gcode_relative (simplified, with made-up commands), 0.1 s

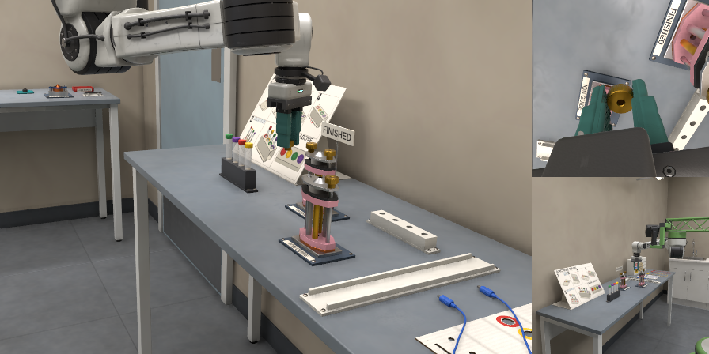R 706 -37 1026, 0 1 -100, 87 49 0, 24. Base. Camera 188 -1089 1277, 39 88 -27, 92 -40 3

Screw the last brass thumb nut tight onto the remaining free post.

G91 G1 X-1.1 Y-21.9 Z1.1 A0.1 B-0.3 C3.9 S0.0
